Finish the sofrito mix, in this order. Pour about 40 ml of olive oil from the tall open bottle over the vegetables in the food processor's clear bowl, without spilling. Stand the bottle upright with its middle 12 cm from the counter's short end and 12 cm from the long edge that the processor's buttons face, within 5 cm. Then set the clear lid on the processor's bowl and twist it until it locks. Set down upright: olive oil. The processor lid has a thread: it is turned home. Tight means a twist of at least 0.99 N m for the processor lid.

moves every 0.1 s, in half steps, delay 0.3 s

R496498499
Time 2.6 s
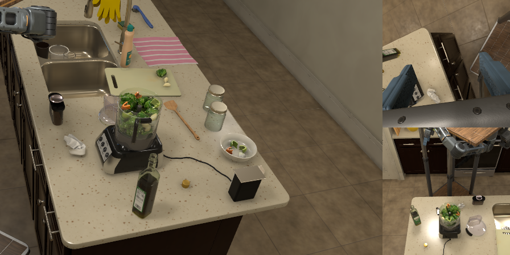C538 R391714515529594480406525478094e415693598

hold
R497502497499502502500
R496510492501506504500e503504503
R493518489501510509500e504504506
R490526486500512513500e506506508
R491532484499514516500e509512512
R490538482498518518500e511514517
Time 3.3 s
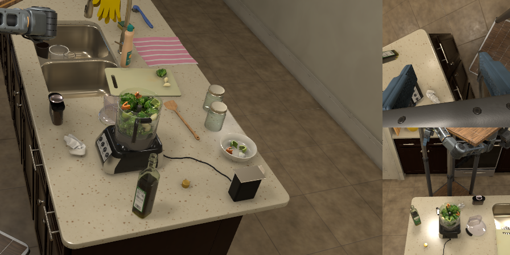C538 R391716514525595479404522481094e415694599

R487542476495520521500e513518517
R485546476491522525500e514520520
R484548473490522528500e515520524
R485546471487520531500e515520529
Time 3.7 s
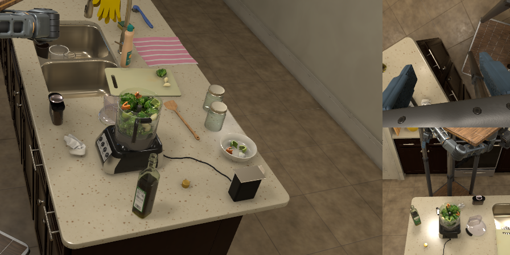C538 R389725510510596476401508493094e418697601

R486544468482520534500e517524531
R490540467475518534500e518528534
R498536463472514532500e517528536
R507530462467508533500e517532536
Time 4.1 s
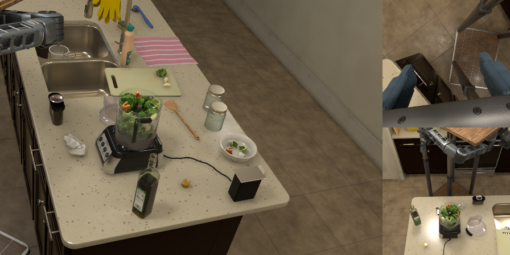C538 R386735504484593467401486509094e421701606

R518526460463502532500e517534538
R535522461460496529500e516536539
R552520461457488525500e515534543
R572518464455480520500e513532547
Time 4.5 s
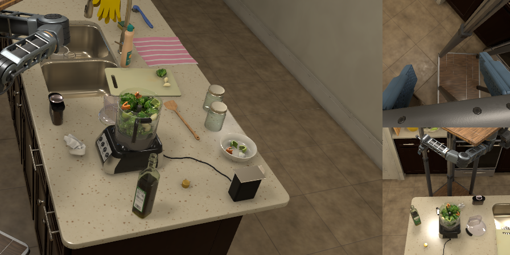C538 R388742496460577450408466521094e424707613

R591520470457472515500e511532546
R611524479459466509500e510534544
R629530490463458504500e509538548
R642538505468452500500e507536547
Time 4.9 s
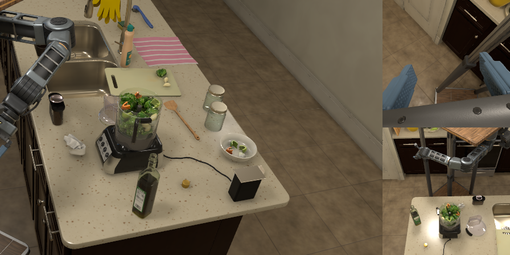C538 R403747489458551425411459521094e427714622

R652546521474448495500e504534548
R660554539480444491500e503532546
R658562557488444487500
R654570575495442485500e501520540
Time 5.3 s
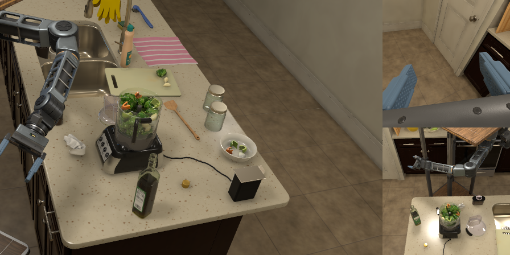C538 R428754488481532407408460505094e429720629

R647574589501442485500
R638582603507444486500e498530535
R621578610512446485500e498532537
R605576613515450486500e495526532
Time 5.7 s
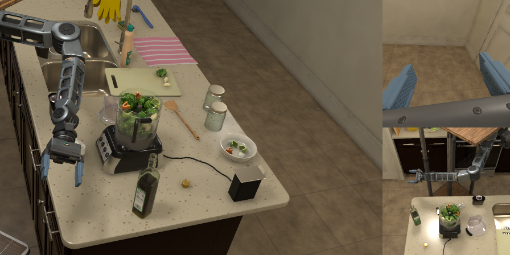C538 R466770503528524407412469465094e430727640

R588574613518454490500e497518527
R574562609518460490500e496514524
R555564602520464492500e495518521
R545544590519470494500e496510518
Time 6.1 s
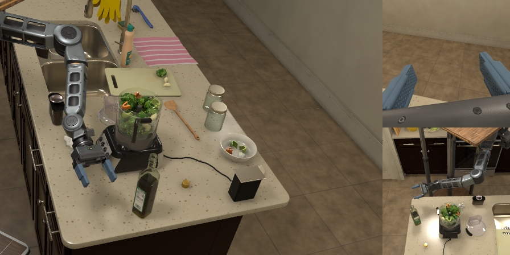C538 R490786526561527426427482434094e429733647

R531544576516474497500
R523534563513480498500
R514520545511486498500
R507512528507492498500
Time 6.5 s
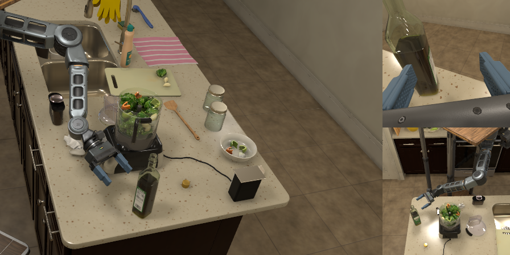C538 R501799546577533446444495417094e428737652

R500502511503496499500
hold
hold
hold
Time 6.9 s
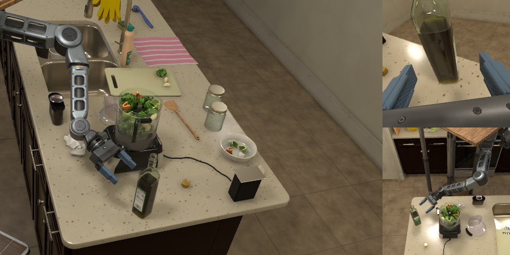C538 R504802553581534453450500413094e428737653

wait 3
R495494496
R495492496
R495494496
hold
hold
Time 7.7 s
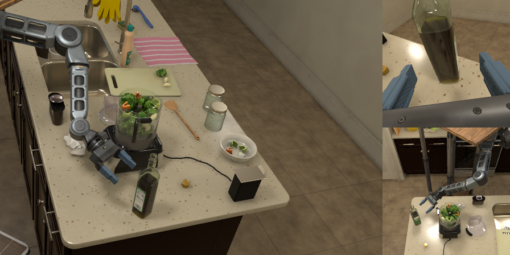C538 R504802553581534453450500413094e428736652

R508502496500502500500
R522510493498506499500
R543522487499512497500
R557532482498516495500
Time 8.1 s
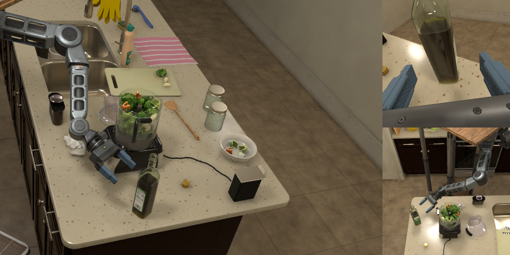C538 R504802553581534453450500414094e428737652

R560532479499516496500
R555526477499512497500
R550518473
R546514472499504497500
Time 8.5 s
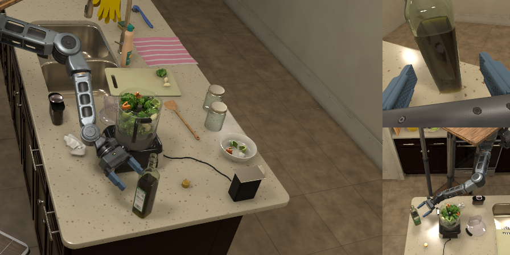C538 R515809549577532444441500419094e427747647

R543508468501502498500
R538506471
R528502474
R518502485
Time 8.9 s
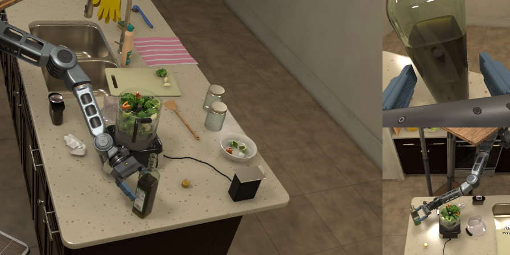C538 R526813543575531442439500421094e425756636

hold
hold
hold
R499496497500500500460
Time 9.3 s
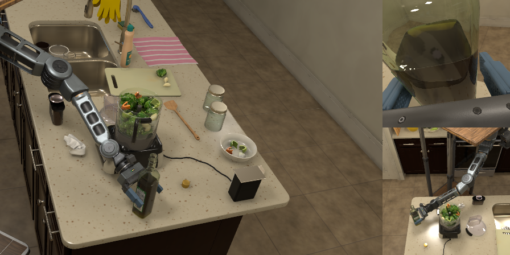C538 R530814539575531442439500421094e423760627

R499496497500500500460
R497496497500500500460
R496496499
hold
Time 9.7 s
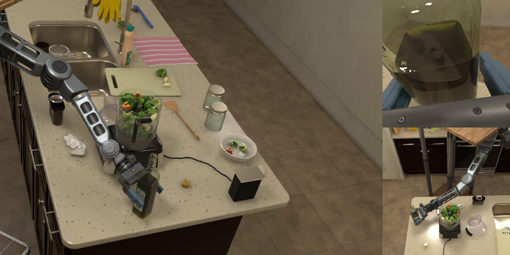C538 R531814539575531442439500421094e423760627

R496496499500500500460
R496496499500500500460
R496496499500500500460
R496496499500500500490
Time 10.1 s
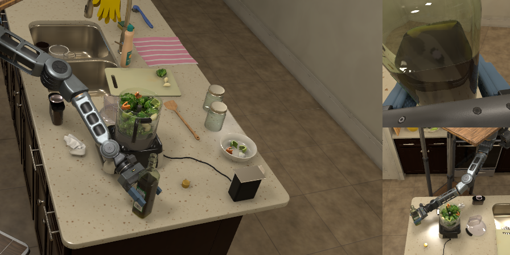C538 R531814539575531442439500421067e423760627

R496496499501500498490
R496496499501500498490
hold
hold
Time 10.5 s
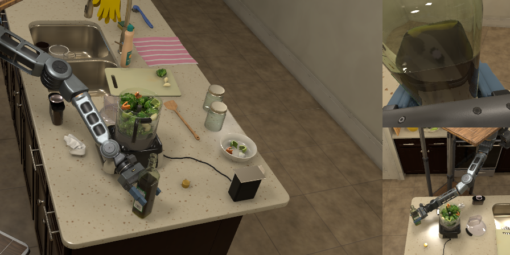C538 R531814539575531442439500421066e423760627

hold
hold
hold
hold
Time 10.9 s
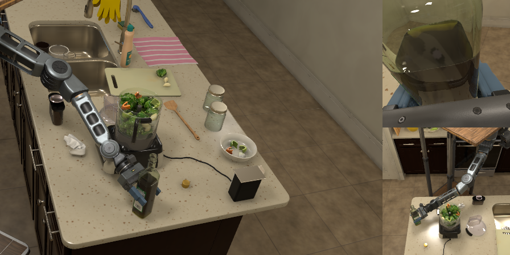C538 R530814539575531442439500421066e423760627

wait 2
R496480499
R497458497500500500500
R498420495
R495392496
